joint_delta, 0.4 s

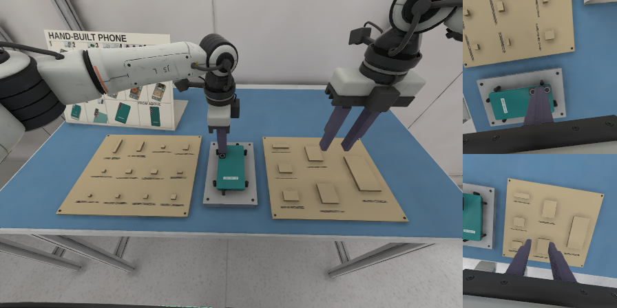R joints 119 46 -112 103 -71 85 -129, 451 -227 143, 0 0 -100, 2 -100 0, 40. L joints 92 14 -94 76 -87 87 -28, 515 41 49, 0 0 -100, 100 1 0, 0. Torso joints 377. Base. Head 2 50. Camera 148 2 454, 65 2 -76, 3 -100 0

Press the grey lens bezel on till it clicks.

L539632521618524539487540 B500500500
